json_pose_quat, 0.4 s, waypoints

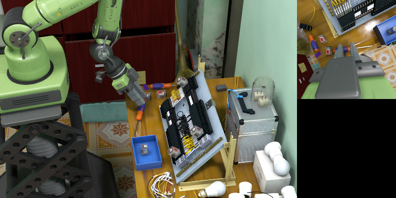R 367 -85 75, 51 -23 -83, -38 -93 3, 25. Camera 131 -1315 1212, 15 72 -67, 97 -23 -2
{"arm": {"position": [0.367, -0.085, 0.075], "rotation": [0.069, 0.939, -0.180, 0.284], "gripper": 0.025}}

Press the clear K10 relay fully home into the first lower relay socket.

{"arm": {"position": [0.385, -0.001, 0.054], "rotation": [0.093, 0.894, -0.225, 0.376]}}
